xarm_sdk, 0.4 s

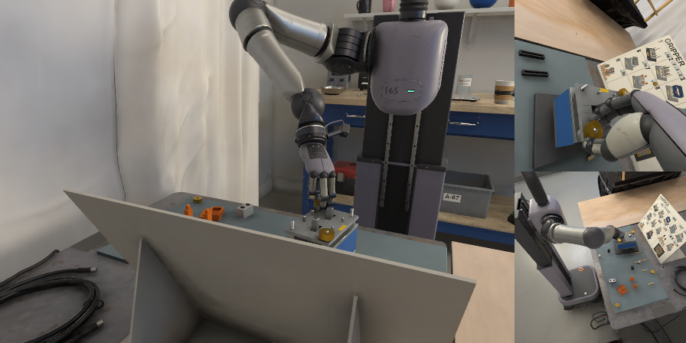R 445 -91 866, 0 -1 -100, 83 55 -1, 17, tips 9 23 104, 20 53 105, 6 54 105, -8 34 49. Base. Camera 1099 101 1146, -85 -43 -31, -45 89 0
arm.set_servo_cartesian([444.8, -90.5, 866.2, -179.6, 0.2, 123.4])
arm.set_gripper_position(184)
arm.move_thumb(9.5, 23.3, 104.3)
arm.move_index(20.3, 52.8, 104.9)
arm.move_middle(5.7, 53.9, 105.4)
arm.move_ring(-8.0, 34.0, 48.7)
base.move(0.0, 0.0, 0.0)

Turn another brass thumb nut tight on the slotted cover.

arm.set_servo_cartesian([444.9, -90.7, 866.6, -180.1, 0.1, 65.6])
arm.set_gripper_position(31)
arm.move_thumb(15.1, 41.2, 98.9)
arm.move_index(18.6, 44.8, 102.7)
arm.move_middle(5.1, 44.8, 101.8)
arm.move_ring(-8.6, 35.5, 46.7)
base.move(0.1, 0.2, 0.0)
